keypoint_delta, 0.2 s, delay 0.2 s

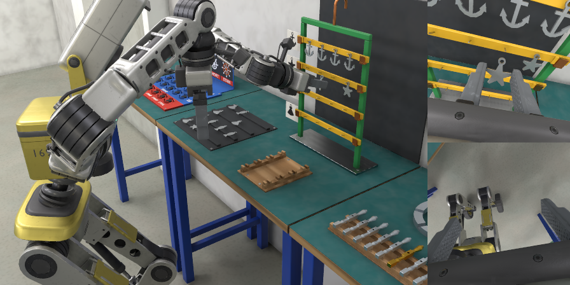R -45 410 889, 0 100 0, 4 0 -100, 110. L 262 492 1277, 80 36 48, 52 0 -86, 34. Base. Camera 1530, -2 46 89, 100 5 0

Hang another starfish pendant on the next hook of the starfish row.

R500500500 L510503502500494505507494495 B500500500
